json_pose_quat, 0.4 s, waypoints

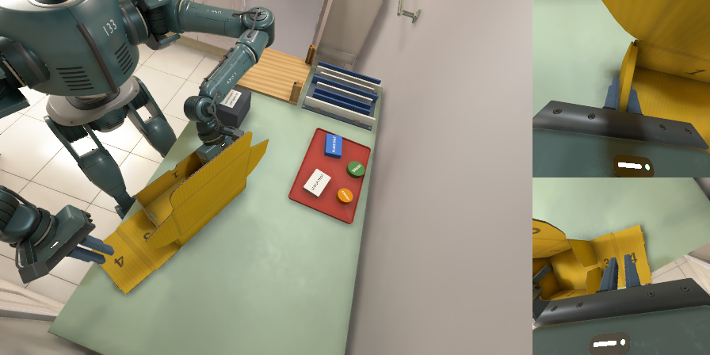R 506 -255 956, 38 29 -88, 2 -95 -31, 13. L 515 103 889, 54 3 -84, 5 -100 0, 9. Base. Camera 804 -179 1554, -28 44 -85, 72 68 12
{"right": {"position": [0.506, -0.255, 0.956], "rotation": [0.156, -0.969, 0.023, -0.192], "gripper": 0.013}, "left": {"position": [0.515, 0.103, 0.889], "rotation": [0.008, -0.959, -0.025, -0.283], "gripper": 0.009}, "base": [0.000, 0.000, 0.000]}

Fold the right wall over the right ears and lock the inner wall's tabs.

{"right": {"position": [0.521, -0.262, 0.910], "rotation": [0.221, -0.970, 0.010, -0.100]}, "left": {"position": [0.507, 0.156, 0.887], "rotation": [0.003, -0.958, -0.008, -0.286], "gripper": 0.000}}
